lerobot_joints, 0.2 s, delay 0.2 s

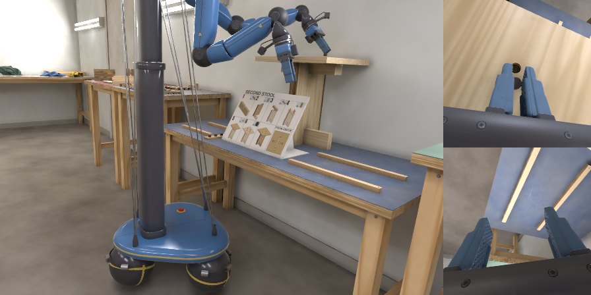R joints 48 -11 133 -1 -104 -2, 295 -461 1046, 19 -24 -95, 72 69 -3, 67. L joints -32 49 59 21 -73 149, 663 -239 1174, 29 -59 -76, -89 -45 1, 14. Torso joints 822. Base. Camera -463 -1422 1089, 43 86 -26, 90 -44 4
{"right_j1.pos": 48.1, "right_j2.pos": -10.9, "right_j3.pos": 132.6, "right_j4.pos": -1.1, "right_j5.pos": -103.7, "right_j6.pos": -2.4, "right_grip.pos": 72, "left_j1.pos": -32.0, "left_j2.pos": 49.1, "left_j3.pos": 59.5, "left_j4.pos": 21.0, "left_j5.pos": -73.2, "left_j6.pos": 149.4, "left_grip.pos": 15, "t1.pos": 822.2, "forward.pos": 0.0, "left.pos": 0.0, "turn_left.pos": 0.0}

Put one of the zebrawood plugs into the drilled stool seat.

{"right_j1.pos": 48.2, "right_j2.pos": -10.9, "right_j3.pos": 132.6, "right_j4.pos": -1.0, "right_j5.pos": -103.7, "right_j6.pos": -2.4, "right_grip.pos": 72, "left_j1.pos": -32.3, "left_j2.pos": 50.1, "left_j3.pos": 57.4, "left_j4.pos": 20.9, "left_j5.pos": -72.2, "left_j6.pos": 149.2, "left_grip.pos": 0, "t1.pos": 822.2, "forward.pos": 0.0, "left.pos": 0.0, "turn_left.pos": 0.0}
